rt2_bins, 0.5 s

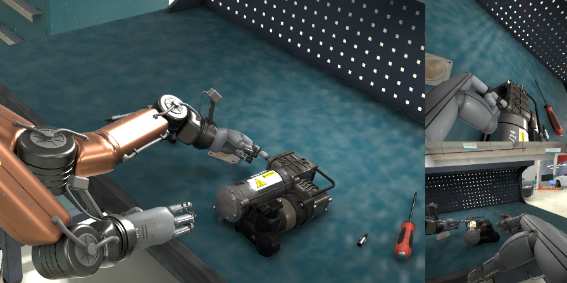R 502 -85 177, -4 86 -51, 97 15 18, 81, tips 13 -10 103, 18 89 104, 3 90 105, -11 90 102. L 677 259 80, 89 -42 -18, -30 -83 47, 0, tips 18 -37 68, 15 -36 103, 5 -37 62, -9 -34 55. Camera 592 -946 874, -1 84 -54, 99 8 9

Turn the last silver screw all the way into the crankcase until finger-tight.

0 128 128 128 128 128 128 0 128 128 128 128 128 128 128 128 128 128 128 128 127 128 117 128 128 128 255 128 128 128 127 126 129 128 128 128 128 128 128
